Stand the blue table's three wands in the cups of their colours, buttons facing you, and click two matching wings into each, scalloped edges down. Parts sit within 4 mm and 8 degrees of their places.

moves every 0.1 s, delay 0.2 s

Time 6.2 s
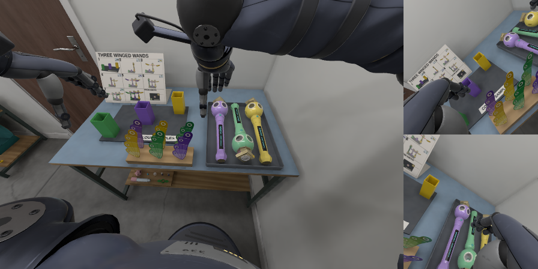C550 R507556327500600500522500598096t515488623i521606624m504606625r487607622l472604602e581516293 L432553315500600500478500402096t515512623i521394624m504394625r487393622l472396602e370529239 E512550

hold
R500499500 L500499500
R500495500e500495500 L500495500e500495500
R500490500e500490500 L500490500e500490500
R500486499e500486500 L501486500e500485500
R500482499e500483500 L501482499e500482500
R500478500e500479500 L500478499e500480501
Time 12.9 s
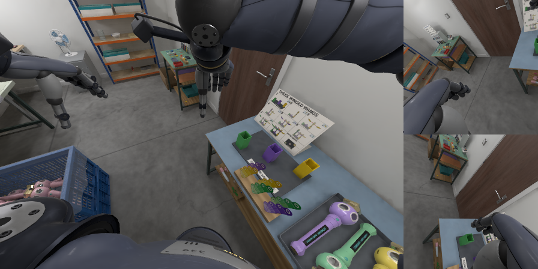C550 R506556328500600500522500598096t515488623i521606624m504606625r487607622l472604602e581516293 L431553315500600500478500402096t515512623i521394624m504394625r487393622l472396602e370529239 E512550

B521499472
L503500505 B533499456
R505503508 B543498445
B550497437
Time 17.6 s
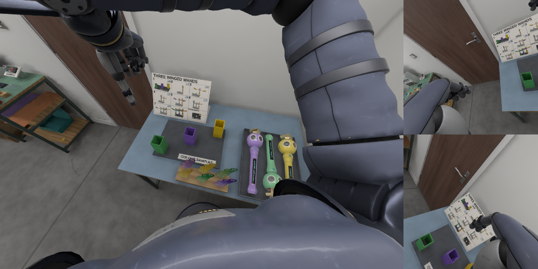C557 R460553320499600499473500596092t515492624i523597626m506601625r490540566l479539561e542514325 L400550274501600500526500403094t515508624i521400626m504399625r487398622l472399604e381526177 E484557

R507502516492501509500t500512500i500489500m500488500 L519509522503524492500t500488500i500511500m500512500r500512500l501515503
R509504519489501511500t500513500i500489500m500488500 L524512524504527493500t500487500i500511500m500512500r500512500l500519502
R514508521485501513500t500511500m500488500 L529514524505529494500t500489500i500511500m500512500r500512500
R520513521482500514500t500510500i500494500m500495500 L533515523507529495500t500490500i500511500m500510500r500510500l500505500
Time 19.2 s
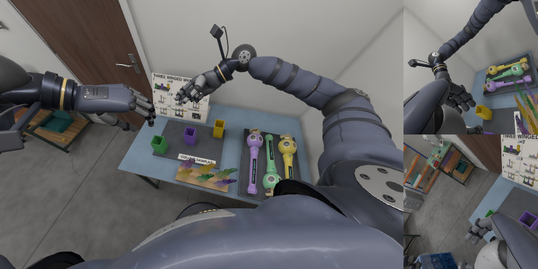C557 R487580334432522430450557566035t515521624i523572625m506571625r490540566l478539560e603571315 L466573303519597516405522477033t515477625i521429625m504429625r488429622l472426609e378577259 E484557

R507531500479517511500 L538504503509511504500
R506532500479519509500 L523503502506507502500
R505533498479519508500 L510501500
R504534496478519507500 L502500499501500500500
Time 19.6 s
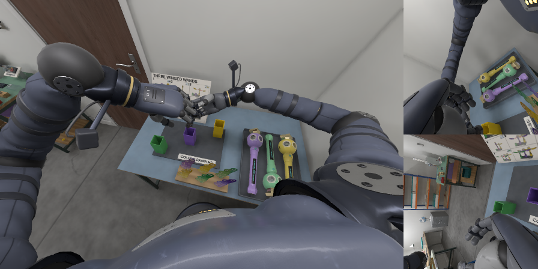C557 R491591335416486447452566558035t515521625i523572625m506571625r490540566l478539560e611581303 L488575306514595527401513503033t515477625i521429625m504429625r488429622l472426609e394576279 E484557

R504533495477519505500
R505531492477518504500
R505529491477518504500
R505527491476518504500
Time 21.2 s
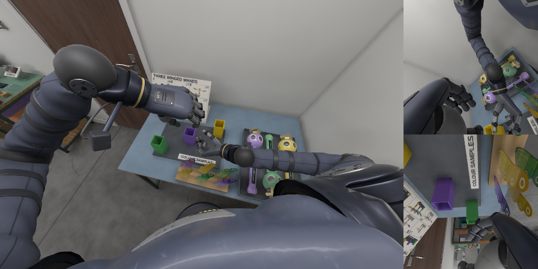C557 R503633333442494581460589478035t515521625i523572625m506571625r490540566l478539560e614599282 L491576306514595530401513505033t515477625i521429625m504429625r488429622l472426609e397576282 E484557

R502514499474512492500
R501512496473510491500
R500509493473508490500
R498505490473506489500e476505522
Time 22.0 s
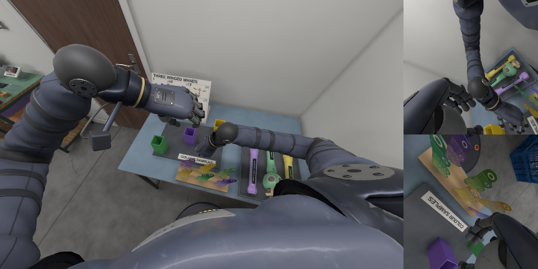C557 R506645328477568569466561429035t515521625i523572625m506571625r490540566l478539560e599603299 L491575306514595530401512505033t515477625i521429625m504429625r488429622l472426609e397575282 E484557

R502491477471497492500
R505493476471497493500 L500500500
R509497477474499494500
R511501479477501496500
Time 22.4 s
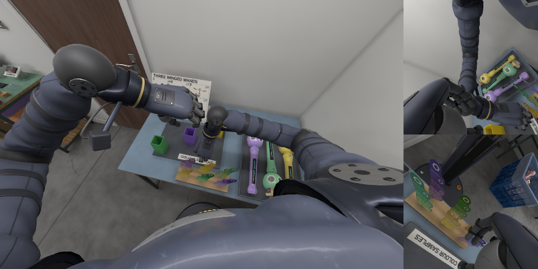C557 R506642317486593534476530408035t515521625i523572625m506571625r490540566l478539560e590602306 L491575306514595530401513505033t515477625i521429625m504429625r488429622l472426609e397575282 E484557

R511504484483501497500
R508504490489501498500
R504502495495501499500
hold
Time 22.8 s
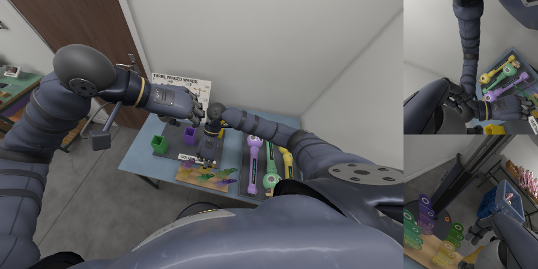C557 R511642307492600501478499402035t515521625i523572625m506571625r490540566l478539560e588603306 L491575306514595530401513505033t515477625i521429625m504429625r488429622l472426609e397575282 E484557

hold
R500505501t500505500i500498500m500497500
R500512502t500506500i500496500m500495500
R500520502t500506500m500495500
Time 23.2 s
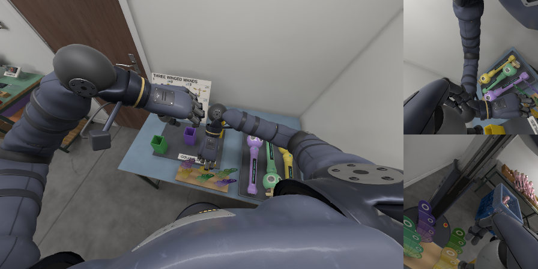C557 R512643305493600496477495403035t515521625i523572625m506571625r490540566l478539560e589604305 L491575306514595530401513505033t515477625i521429625m504429625r488429622l472426609e397575282 E484557

R500526502t500505500i500496500m500495500
R499529502t500505500i500496500m500495500
R499528501t500504500i500496500m500495500
R499521500t500504500i500496500m500495500
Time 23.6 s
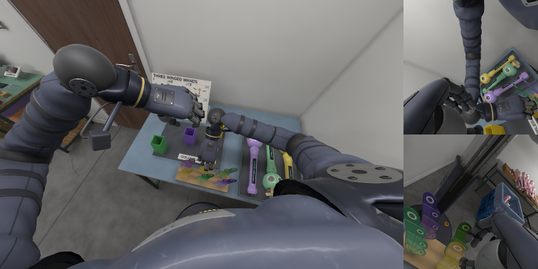C557 R512649306493600496477495403025t515527625i523568625m506566625r490540566l478539560e588606303 L491575306514595530401513505033t515477625i521429625m504429625r488429622l472426609e397575282 E484557

R499513500t500505500i500496500m500495500
R500506499t500505500i500496500m500495500
Rt500505500i500496500m500495500
R500500500t500505500i500496500m500495500
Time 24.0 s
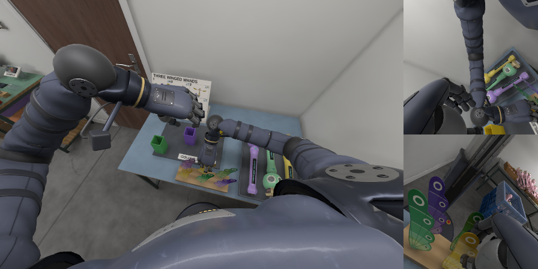C557 R511660307493600496477495403012t515534625i523562625m506559626r490540566l478539560e587608302 L491575306514595530401513505033t515477625i521429625m504429625r488429622l472426609e397575282 E484557

Rt500505500i500496500m500494500
Rt499505500i500496500
Rt500501499i500496500m500499499
Ri500495500m500500499
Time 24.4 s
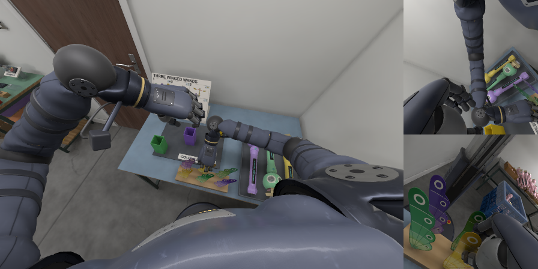C557 R511661306493600496477495403001t515539625i523557625m506553626r490540566l478539560e587608301 L491575306514595530401513505033t515477625i521429625m504429625r488429622l472426609e397575282 E484557

Rt500503499i500498500m500497499
Rt501517494i499495497m499491496r500500498l501500498
Rt503530486i497490494m499485492r500500497l501500497
Rt505538479i496484492m498481488r500500497
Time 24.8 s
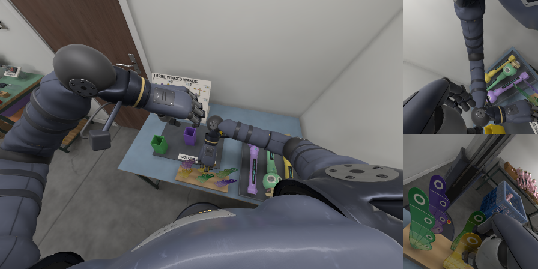C557 R511661307493600496477495403000t515539625i524553626m506553626r490540566l478539560e587608301 L491575306514595530401513505033t515477625i521429625m504429625r488429622l472426609e397575282 E484557

Rt505536480r500500497l501500497
Rr500500497
R500498500r500500497l500500498
R501495500i498484492r500500497l500500498
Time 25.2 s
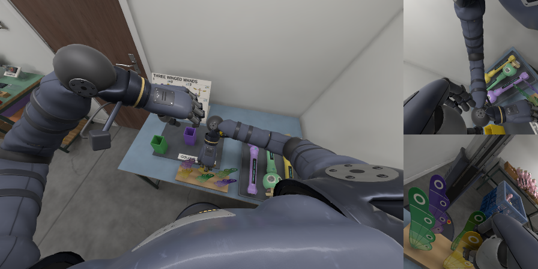C557 R511661306493600496477495403000t515543624i522553625m505552626r490540563l479539557e587608301 L491575306514595530401513505033t515477625i521429625m504429625r488429622l472426609e397575282 E484557

R501489500
R501484501500501499500r500501497l500501498
R499480503501503498500
R497478506501507496500
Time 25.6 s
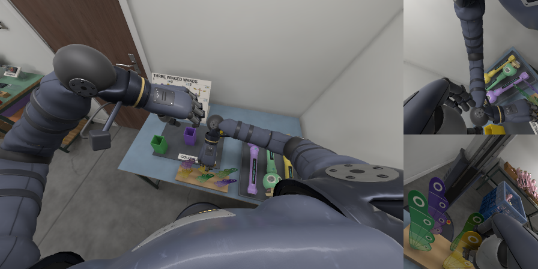C557 R511658306493600496477495403000t515543624i522553625m507552626r490540559l479539554e587608302 L491575306514595530401513505033t515477625i521429625m504429625r488429622l472426609e397575282 E484557

R493477511501513494500r500501499l500501499
R488478515502518492500
R483478517501523491500
R481478518500527491500t504535481r499501499l500501499
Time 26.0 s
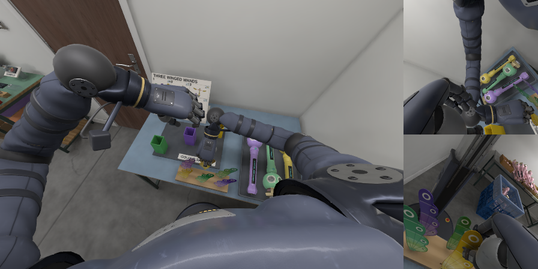C557 R510649310499600498466498406000t515543624i523553625m507552626r490541557l478541552e587605305 L491575306514595530401513505033t515477625i521429625m504429625r488429622l472426609e397575282 E484557

R481477517499528492500
R482475515497528493500
R486473515495528495500
R489471516493528496500
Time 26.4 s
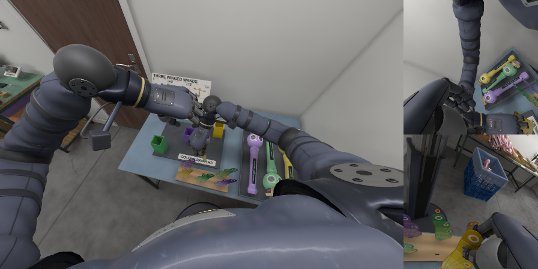C557 R504641316510599497438504422000t515543624i523553625m507552626r490542556l478542551e582603309 L491575306514595530401513505033t515477625i521429625m504429625r488429622l472426609e397575282 E484557

R492469515491528496500
R494467515489527497500
R498465515487526498500 L500501500501502500500
R501464515485525499500 L500503500503505499500
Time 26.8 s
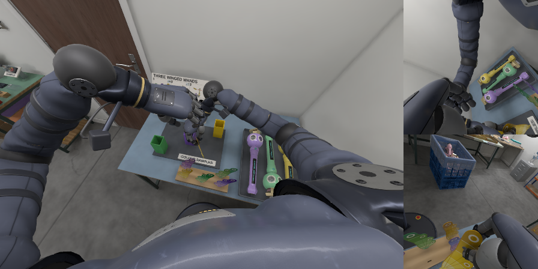C557 R498627323514597480409505459000t515543624i523553625m507552626r490542556l478542551e580601312 L491575306514595530401513505033t515477625i521429625m504429625r488429622l472426609e397575282 E484557

R505461515484524500500 L500506500506510499500
R507459514483523500500 L499509499509514499500
R509458514481522501500 L499512500512516499500
R509459514480521503500 L500515500513517499500
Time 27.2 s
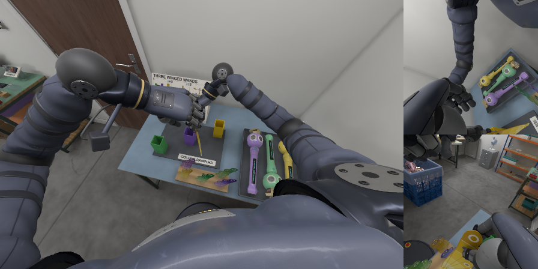C557 R497613328505591459400501491000t515543624i523553625m507552626r490542556l478542551e582597314 L491576307516593532402513511033t515477625i521429625m504429625r488429622l472426609e396577280 E484557

R507464513481518503500 L501518502512516499500
R505470510483514503500 L503520506510513499500
R502479507487510503500 L504522509506508500500
R500488504492506502500 L504521510503504500500
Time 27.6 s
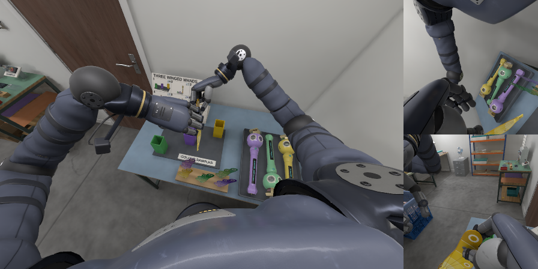C557 R500592334483574435403501526000t515543624i523553625m507552626r490542556l478542551e586594315 L492583307528586544409510540033t515477625i521429625m504429625r488429622l472426609e395584276 E484557

R500495502 L504515508
L503509505501500500500
L501504502
hold
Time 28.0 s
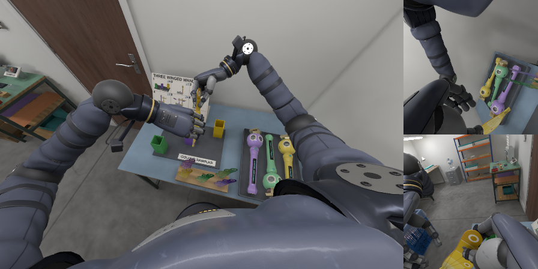C557 R501585336474564428407502536000t515543624i523553625m507552626r490542556l478542551e586593315 L494591311532583546412507547033t515477625i521429625m504429625r488429622l472426609e396589274 E484557

hold
Rt503534481m498480487r500501500 L499499501499501498500t500494500i500505500m500505500r500505500l500506500
L498500504499503497500
L499504507499504497500t500495500i500505500m500505500r500505500l501505500
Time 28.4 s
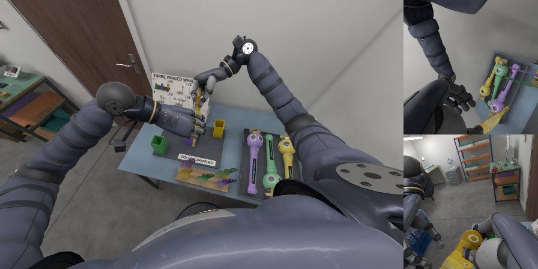C557 R501585336474564428407502536000t515543624i523553625m507552626r490542556l478542551e586593315 L494592312532582547412507547033t515477625i521429625m504429625r488429622l472426609e397590273 E484557

L500507508498504496500t500495500i500505500m500505500r500505500l501505500
L503512510t500496500i500505500m500505500r500505500l500505500
L505517510t500495500i500506500m500505500r500505500l500505500
L506518510t500495500i500506500m500505500r500505500l500505500
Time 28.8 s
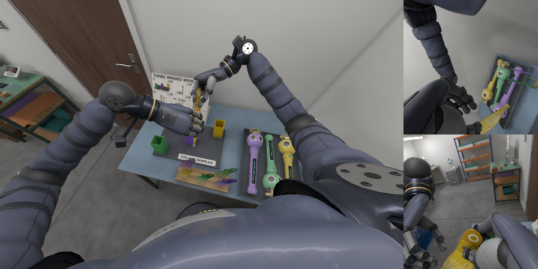C557 R501585336474564428407502535000t515543624i523553625m505552625r490543556l478542551e586593315 L494594314538582543415513552020t515470625i521436626m504435625r488435622l473433609e397592272 E484557

L506516509t500495500i500506500m500505500r500505500l500505500
L505512507t500495500i500506500m500505500r500505500l500505500
L503508504t500495500i500506500m500505500r500505500l500505500
Lt500495500m500505500r500506500l500505500
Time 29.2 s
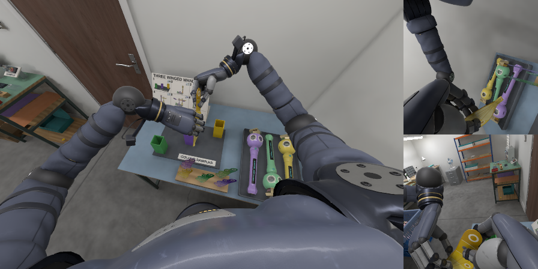C557 R501585336474564428407502535000t515543624i523553625m505552625r490543556l478542551e586593315 L496601319539582543416513552007t515464625i521443626m504442625r488442622l472440609e400595272 E484557

L500501500t500494498i500505498m500501499r500507500l500506500
Rm499481489 Lt502480491i499512494m500503497
R500499500 Lt504468483i498519491m500506496
Lt505466480i498521489m500507496
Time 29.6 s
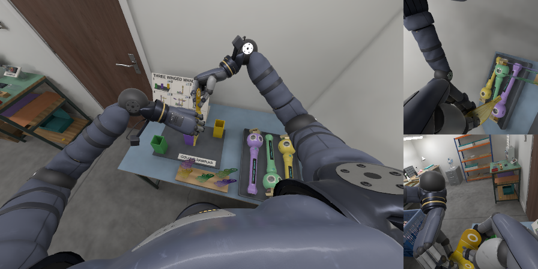C557 R501585336474564428407502535000t515543624i523554625m505551625r490543556l478542551e586593315 L497603320539581543416513552000t515461625i521447626m504447625r487449622l472447609e401596272 E484557

Lt504467482i498523489m501507497r501507497l500501500
Lt504468482
hold
Rt502533482m498481488 Lr501504498
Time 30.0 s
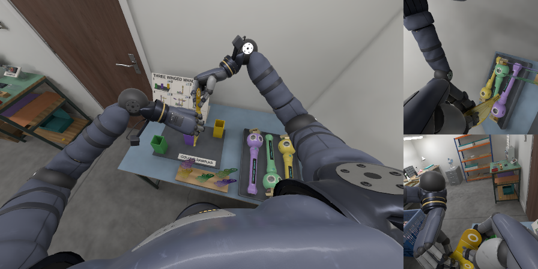C557 R501585336474564428407502535000t515543624i523554625m506551626r490543556l478542551e586593315 L497603320539582543415513552000t516457623i521446626m504448624r487451622l472450609e401596272 E484557

hold
Rt501526487i498487494m499485491
R500499501t500509497i499496499m499495498
Rt500499500i500501500m500501500
Rt500498500i500502500m501502500
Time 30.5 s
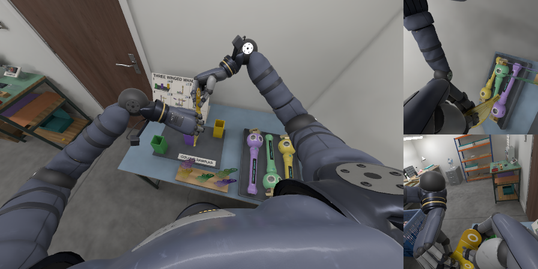C557 R501585336474564428406502535000t515542624i523553625m505552626r490543556l478542551e586593315 L497603320539582543416513552000t516457623i520447626m505449624r487452622l472450609e401596272 E484557

Rt500497499i500503499m500503499
Rt500497500i500504500m500504500
R501499501t500488500i500512500m500513499r500500503l501498502
R501497503t500481500i500520500m500519499r500499504l500499503
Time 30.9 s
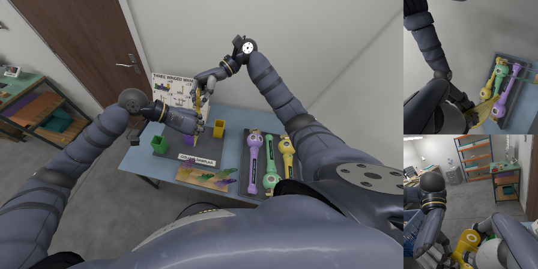C557 R501585336474564428407502535002t515539624i523556625m506555626r490543556l478542551e586593315 L497603320539582543416513552000t516457623i520447626m505449624r487452622l472450609e401596272 E484557

R502494507t500476500i500523501m500522500r500498507l501498505
R503488514t500474500i501526500m500524500
R505484520500501501500t500478500i501520500m500520500r500501503l500500502 Lt503469482m500507496r501504498
R511487523500504502500t500487500i500510500r500500502l500500502
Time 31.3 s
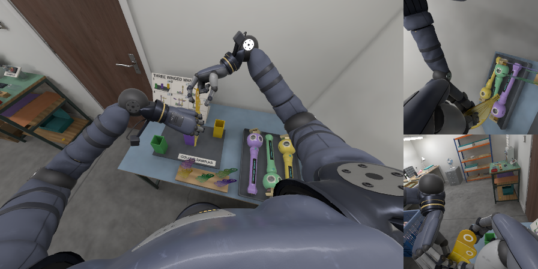C557 R501583339474564428407502535047t515517624i523580626m506578626r490541562l478540555e586592316 L497603320539582543415513552000t516457623i520447626m505449624r487452622l472450609e401596272 E484557

R518496522500507502500i500502500r500500502
R527510515502512503500r500499502l500500502
R535524507503515503500 L500500500
R541535497505514501500l501500501 L497501503499498500500
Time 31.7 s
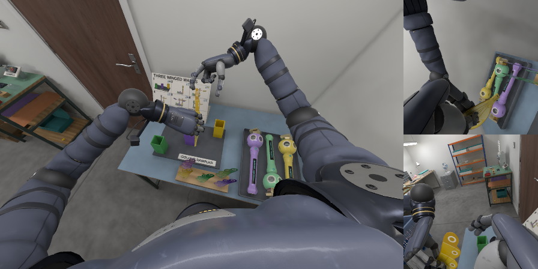C557 R507579348467563430410499543079t515500625i524594626m506594625r490541565l478540558e586588318 L497603320539581543415513552000t516457623i520446626m504449623r487453621l472450609e401596272 E484557

R544540489507512498500 L492504508497495500500
R542542483508509495500 L482508517494490499500t503469483i499524488
R540541481509505492500 L473511526491485498500
R540541482509501489500 L465514533489481497500
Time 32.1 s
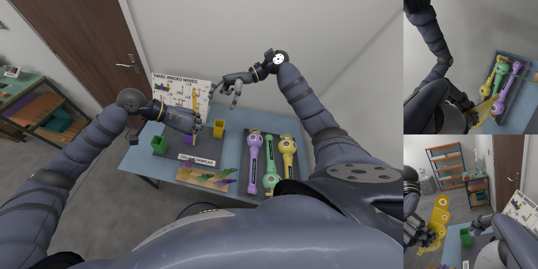C557 R524595347454569444420495560079t515499625i524594626m506594625r490540566l479540559e604594302 L494605323537583542413515547000t516457623i520446626m504449623r487453621l472450609e400596272 E484557

R541541483509498487500 L461517536488478497500
R542541484508496486500 L459517537487478497500
R543540486508494486500 L460517536487479497500
R544539488508492486500 L463515533488480497500e495495499
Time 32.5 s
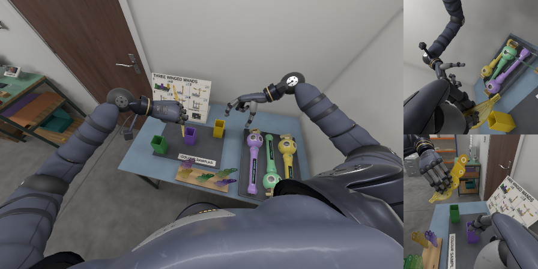C557 R543614339466583456420500560079t515499625i524594626m506594625r490540566l479540559e621589284 L479611337529588537404525516000t516457623i521447626m504449623r487452622l472450609e397597268 E484557

R545539489508491486500 L468513528490483498500
R545539491507490486500 L477509520494488499500
R546538491506489486500 L487506511496493499500
R547537491506488487500 L494502505
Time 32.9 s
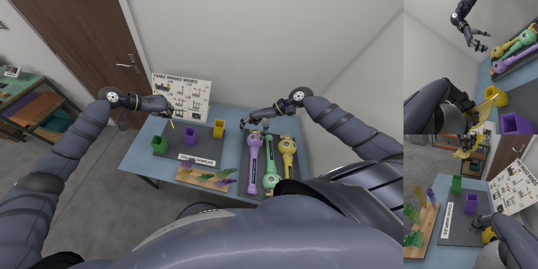C557 R561630335486592463415509553079t515499625i524594626m506594625r490540566l479540559e628582274 L465617349524593529405529488000t516457623i521447626m504449623r487452622l472450609e395595267 E484557

R547537491506487487500
R547537491505487488500
R548536491505488489500
R549535492505489490500 Lt502470484r502505498
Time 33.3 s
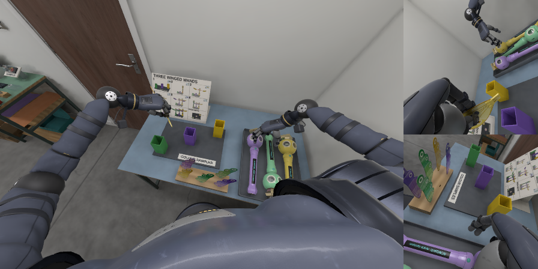C557 R582646331511595471410522539079t515499625i524594626m506594625r490540566l479540559e631578269 L461619352523593527406529481000t516457623i521447626m504449623r487452622l472450609e395595267 E484557

R549535493506490490500
R549535493507492491500
R548534494507493492500
R542531495508495493500
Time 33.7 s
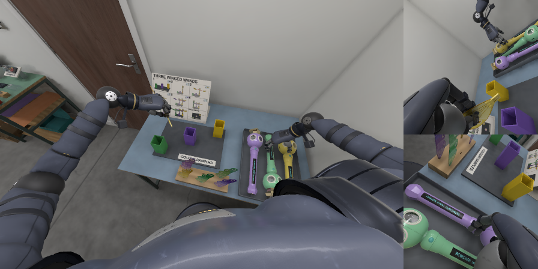C557 R607664328531594483409534525079t515499625i524594626m506594625r490540566l479540559e632579264 L461619352523593527406529481000t516458623i521447626m504449623r488453622l472450609e395595267 E484557

R534526496508498495500
R523518497506500497500
R513511499504500498500
R505505500502500499500
